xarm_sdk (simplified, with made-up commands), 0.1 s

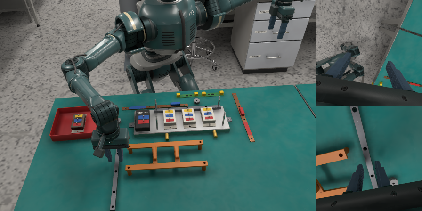R 501 -494 39, 0 1 -100, -46 -89 -1, 26. L 362 339 207, 0 -3 -100, 92 -38 1, 80. Base. Camera 1084 -616 780, -66 34 -67, 49 87 -4
right.set_servo_cartesian([501.2, -494.2, 38.6, -179.6, 0.1, -27.3])
right.set_gripper_position(203)
left.set_servo_cartesian([361.9, 339.1, 207.0, 179.4, 1.6, 67.4])
left.set_gripper_position(619)
base.move(0.0, 0.0, 0.0)

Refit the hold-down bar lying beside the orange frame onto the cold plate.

right.set_servo_cartesian([501.5, -493.5, 36.8, -179.6, 0.0, -27.2])
left.set_servo_cartesian([361.7, 339.2, 207.0, 179.4, 1.6, 67.4])
base.move(0.0, -0.1, 0.0)
